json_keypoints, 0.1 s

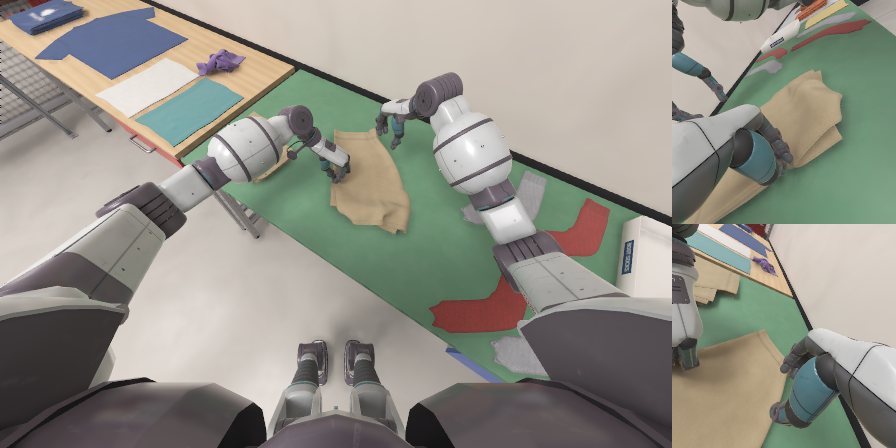R 749 -182 936, 1 0 -100, 90 43 1, 55, tips 21 20 153, 30 96 155, 5 96 154. L 652 6 834, 0 0 -100, 9 100 0, 0, tips 14 -55 150, 31 -65 154, 6 -68 154. Base. Head 0 63. Camera 111 0 1514, 45 0 -89, 0 -100 0
{"right": {"points": [747.3, -182.1, 1055.6, 714.8, -198.0, 935.2, 782.6, -166.0, 936.1], "thumb": [21.0, 20.5, 153.3], "index": [29.8, 95.8, 154.6], "middle": [5.4, 95.9, 154.4]}, "left": {"points": [652.3, 6.0, 953.7, 652.9, 15.6, 833.7, 651.1, -4.3, 833.8], "thumb": [14.0, -55.0, 150.4], "index": [30.6, -64.6, 153.9], "middle": [5.9, -68.0, 154.3]}, "base": [0.0, 0.0, 0.000], "head": [0.001, 1.099]}

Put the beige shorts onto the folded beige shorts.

{"right": {"points": [722.2, -208.0, 1052.6, 687.3, -219.7, 932.5, 758.2, -196.1, 932.8], "thumb": [21.2, 20.3, 153.3]}, "left": {"points": [652.3, 5.9, 953.1, 652.7, 15.8, 833.1, 651.0, -4.2, 833.2], "thumb": [25.0, -81.1, 138.7], "index": [28.7, -44.6, 144.1], "middle": [7.0, -57.3, 148.7]}}
